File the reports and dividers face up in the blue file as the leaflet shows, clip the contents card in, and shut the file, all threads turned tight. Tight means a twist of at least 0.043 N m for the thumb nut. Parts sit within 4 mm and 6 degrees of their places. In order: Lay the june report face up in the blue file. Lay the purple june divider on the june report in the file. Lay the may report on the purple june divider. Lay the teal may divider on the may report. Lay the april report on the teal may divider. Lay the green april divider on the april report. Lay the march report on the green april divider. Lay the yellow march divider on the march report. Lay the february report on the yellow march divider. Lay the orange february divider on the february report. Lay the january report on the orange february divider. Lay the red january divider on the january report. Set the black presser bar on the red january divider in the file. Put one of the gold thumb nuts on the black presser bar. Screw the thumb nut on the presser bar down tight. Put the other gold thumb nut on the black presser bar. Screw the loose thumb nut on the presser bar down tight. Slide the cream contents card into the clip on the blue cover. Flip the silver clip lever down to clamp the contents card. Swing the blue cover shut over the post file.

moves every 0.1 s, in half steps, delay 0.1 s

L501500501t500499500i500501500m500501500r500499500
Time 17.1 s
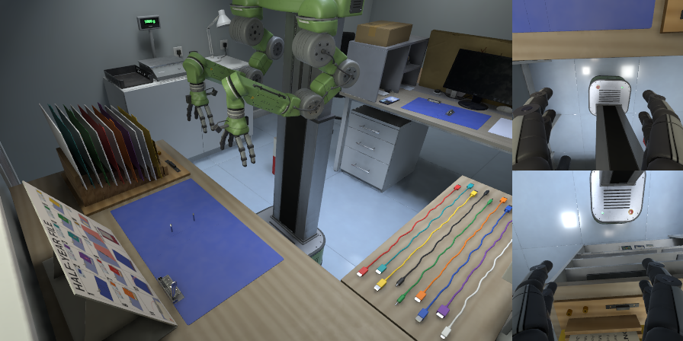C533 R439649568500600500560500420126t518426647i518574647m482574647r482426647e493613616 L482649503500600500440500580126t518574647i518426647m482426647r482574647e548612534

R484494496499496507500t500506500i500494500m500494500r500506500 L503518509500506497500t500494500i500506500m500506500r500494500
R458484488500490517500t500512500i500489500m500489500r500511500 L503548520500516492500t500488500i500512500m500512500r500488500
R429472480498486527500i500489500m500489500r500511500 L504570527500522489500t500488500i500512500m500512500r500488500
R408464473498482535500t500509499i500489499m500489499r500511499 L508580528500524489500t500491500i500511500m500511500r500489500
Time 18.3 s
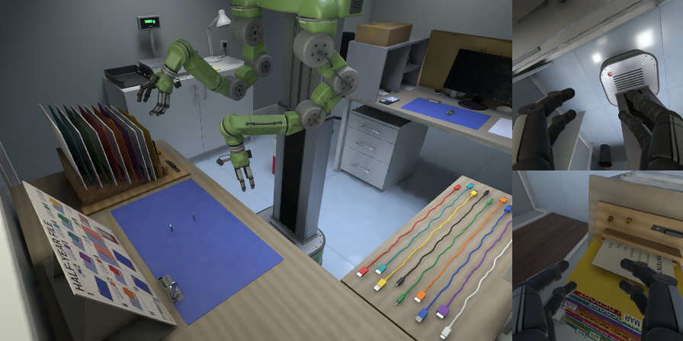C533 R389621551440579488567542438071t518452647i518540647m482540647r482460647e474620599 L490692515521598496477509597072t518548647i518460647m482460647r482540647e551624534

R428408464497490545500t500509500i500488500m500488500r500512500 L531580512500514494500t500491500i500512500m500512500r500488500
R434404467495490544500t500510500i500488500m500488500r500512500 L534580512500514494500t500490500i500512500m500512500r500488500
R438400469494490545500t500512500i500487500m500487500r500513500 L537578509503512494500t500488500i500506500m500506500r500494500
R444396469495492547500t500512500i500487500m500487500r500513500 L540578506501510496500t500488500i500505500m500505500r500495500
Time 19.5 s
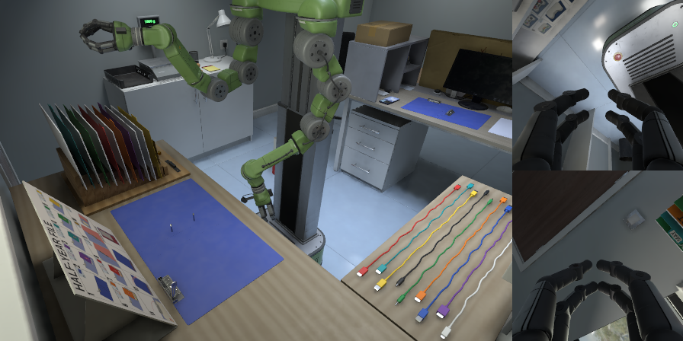C533 R355552532404493474509582444006t518486646i518507645m482508645r482492645e454615582 L517741519532595495495507600028t518522647i518479647m482479647r482521647e558637536

R464396546507510552500t500501501i500505501m500504501r500496501 L562560506501494499500
R460408568508514548500 L565558509501492499500
R458418583512518547500 L566554510501488499500
R460424593514520545500 L571552515503486500500
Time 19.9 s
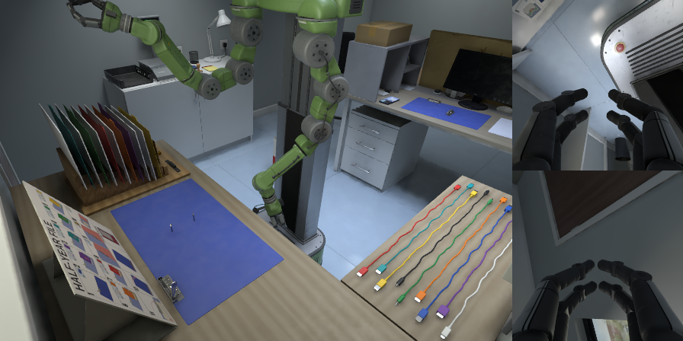C533 R348530542410461480475583450006t518488646i518510645m482510646r482490646e447613583 L530754520534594498490506599029t518523646i518478647m482478647r482522647e560640537

R474446573511514534500 L551536512501490501500
R491476537 L524516507
R501494510501502504500e500502506 Le506506503
Re504494501 L501500499500500500500
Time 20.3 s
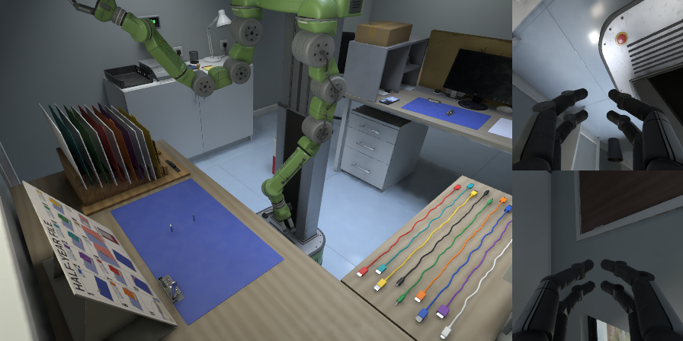C533 R343520554418446483456579458009t518487647i518513646m482512646r482488646e441611588 L539761522534594501484505599029t518523646i518478647m482478647r482522647e561641539

L501498499
L500498500
hold
hold
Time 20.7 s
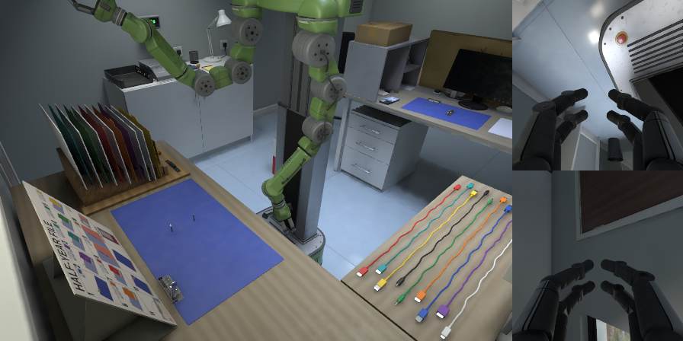C533 R343521554418446484456580459009t518487647i518513646m482512646r482488646e441611588 L539761522534594501484505599029t518523646i518478647m482478647r482522647e561641539

R503496503
R506494503
hold
hold
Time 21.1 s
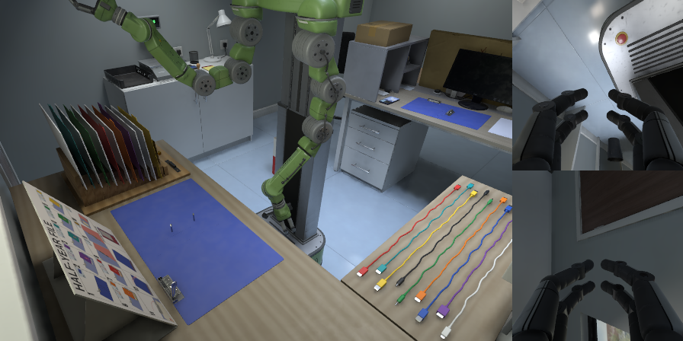C533 R343520554418445484455579459009t518487647i518513646m482512646r482488646e441611588 L539761522534594501484505599029t518523646i518478647m482478647r482522647e561641539

hold
R493472535510508518500 L531518512501492499500
R487444566520514537500 L559536523503484500500
R493440561524512541500 L568540532503482500500
R504446538524508538500 L561534533500482500500
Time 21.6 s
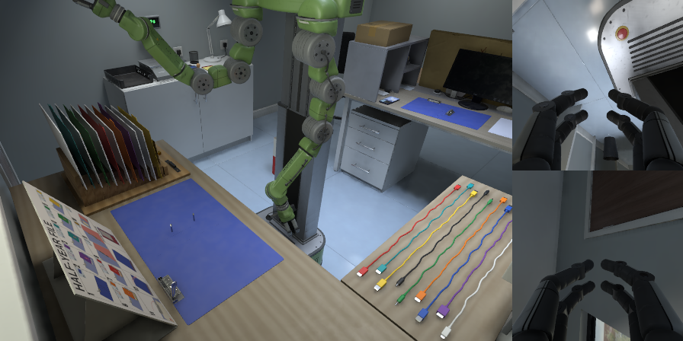C533 R342514560425437484444576467009t518487647i518513646m482512646r482488646e438609592 L545765524535594504479504598029t518523646i518478647m482478647r482522647e562642540

R518446516525504540500e518426535 L556530534500482500500e506502509
R533440496528500543500e506432525 L556528540503480500500e504504516
R541444473531496543500 L541518533503486500500
R543450466532496541500 L518508516501494501500
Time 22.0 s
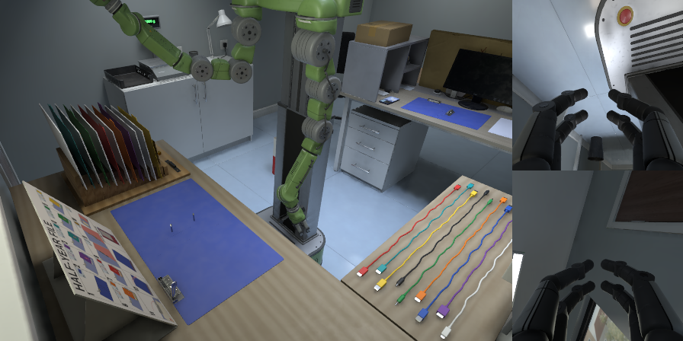C533 R345502565445421472422560482009t518487647i518513646m482512646r482488646e439596599 L557771532534594510465503594029t518523646i518478647m482478647r482522647e562643543

R541462465535496541500
R543474463537494540500
R538496462539494537500
R533520459542494534500
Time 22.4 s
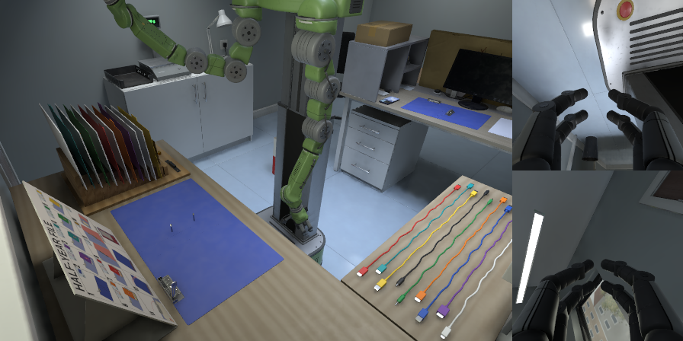C533 R354494556471418451408538492009t518487647i518513646m482512646r482488646e434589601 L559772534533594512463502593029t518523646i518478647m482478647r482522647e562643544

R520554461542494529500
R506586463545494523500
R497608472545492517500
R497618480542490512500e490508518
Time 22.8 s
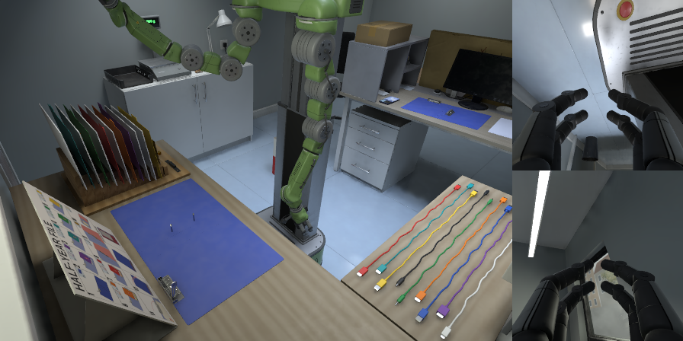C533 R359505547489433426402520497009t518487647i518513646m482512646r482488646e430588603 L559772534533594511463502593029t518523646i518478647m482478647r482522647e562643544

R499622490538488510500e493508518
R506620497537488512500
R510620504535486510500
R514620511534484509500
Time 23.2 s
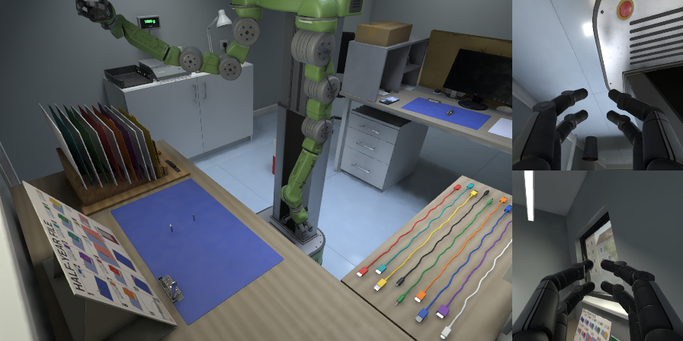C533 R358531544499456410401513494009t518487647i518513646m482512646r482488646e428591607 L559772534533594512463502593029t518523646i518478647m482478647r482522647e562643544

R515618518530482507500
R518618524527482507500
R521616530527484507500
R524616533525484509500
